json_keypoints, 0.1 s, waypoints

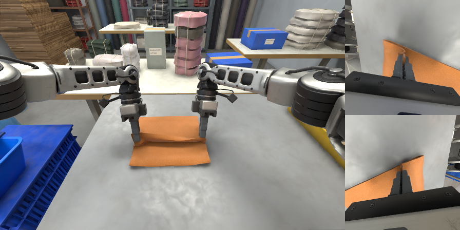R 484 -106 785, -48 7 -88, -88 -3 48, 3. L 467 122 784, -47 -11 -88, 88 3 -47, 3. Base. Head 0 40. Camera 125 0 1175, 76 0 -65, 0 -100 0
{"right": {"points": [541.6, -113.9, 890.1, 494.3, -105.5, 779.6, 474.5, -106.1, 790.3]}, "left": {"points": [523.1, 134.8, 889.0, 477.3, 122.2, 778.2, 457.1, 121.5, 789.0]}, "base": [0.0, 0.0, 0.000], "head": [-0.001, 0.702]}

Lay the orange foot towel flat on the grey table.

{"right": {"points": [543.4, -114.9, 883.4, 495.0, -106.4, 773.5, 477.1, -107.0, 783.2]}, "left": {"points": [525.6, 134.9, 882.5, 477.8, 122.4, 772.7, 460.0, 121.7, 782.4]}, "base": [0.6, 0.0, 0.000], "head": [-0.006, 0.684]}
